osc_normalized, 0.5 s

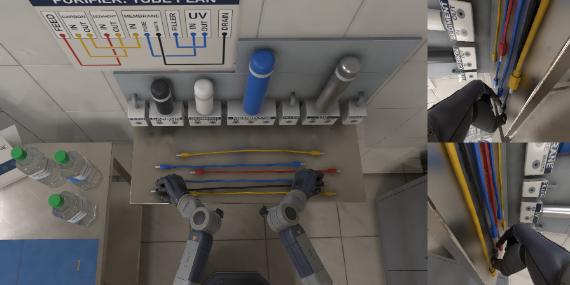R 518 -224 14, 6 -75 -66, 100 4 5, 12, tips 15 28 124, 15 65 126, 7 44 70, -10 41 63, -22 40 57. L 498 277 14, 0 75 -66, -100 -4 -5, 9, tips 15 -29 124, 15 -65 125, 7 -43 70, -10 -41 61, -22 -40 55. Base. Camera 253 106 1212, 32 0 -95, 0 -100 0

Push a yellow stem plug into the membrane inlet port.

[0.000, 0.001, 0.053, 0.000, 0.000, 0.000, 0.77, 0.003, 0.006, 0.006, 0.000, 0.000, 0.000, -0.006, 0.000, 0.016, 0.000, -0.013, 0.011, 0.001, -0.009, 0.018, 0.006, -0.006, 0.071, 0.000, 0.000, 0.000, 0.81, 0.000, 0.000, 0.000, 0.000, 0.000, 0.000, -0.006, 0.001, 0.009, 0.000, -0.003, 0.016, 0.004, 0.002, 0.006, 0.000, 0.000, 0.000]
